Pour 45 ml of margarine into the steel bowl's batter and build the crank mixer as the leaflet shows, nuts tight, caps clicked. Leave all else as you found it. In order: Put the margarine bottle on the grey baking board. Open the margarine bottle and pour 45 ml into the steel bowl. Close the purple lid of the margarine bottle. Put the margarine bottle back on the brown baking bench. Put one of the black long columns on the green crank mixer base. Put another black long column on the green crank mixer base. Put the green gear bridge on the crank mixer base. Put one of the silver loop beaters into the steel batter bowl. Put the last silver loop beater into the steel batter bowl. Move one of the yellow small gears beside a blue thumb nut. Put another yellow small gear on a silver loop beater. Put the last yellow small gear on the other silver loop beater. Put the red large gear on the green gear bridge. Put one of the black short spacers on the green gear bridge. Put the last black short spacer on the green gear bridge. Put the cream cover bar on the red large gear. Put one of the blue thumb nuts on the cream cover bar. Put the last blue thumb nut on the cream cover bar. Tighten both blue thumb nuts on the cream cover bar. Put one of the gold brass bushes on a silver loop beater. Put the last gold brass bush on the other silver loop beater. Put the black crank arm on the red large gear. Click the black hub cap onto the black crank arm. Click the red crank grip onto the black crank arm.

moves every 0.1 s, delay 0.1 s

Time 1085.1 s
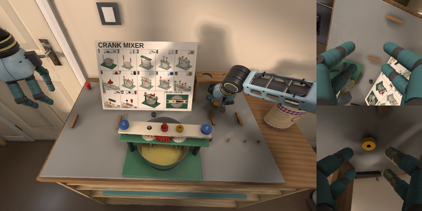C550 R567625367513589544404500528042t518471631i519529631m481529631r481471631e603554283 L416573322500600500466500594038t519527631i519473631m481473631r481527631e375544263 E500550

hold
hold
hold
hold
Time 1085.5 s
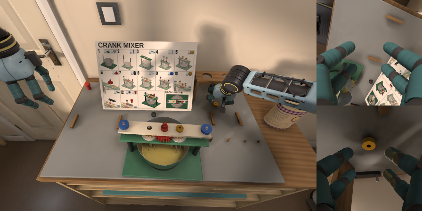C550 R567625367513589544404500528042t518471631i519529631m481529631r481471631e603554283 L416573322500600500466500594038t519527631i519473631m481473631r481527631e375544263 E500550

R502507502
R503514505
R503517507
R502515507
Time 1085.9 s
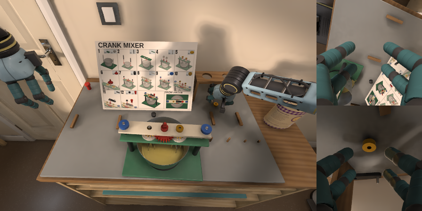C550 R567628368513589543404500528042t518471631i519529631m481529631r481471631e602556285 L416573322500600500466500594038t519527631i519473631m481473631r481527631e375544263 E500550

R502510504
hold
hold
hold
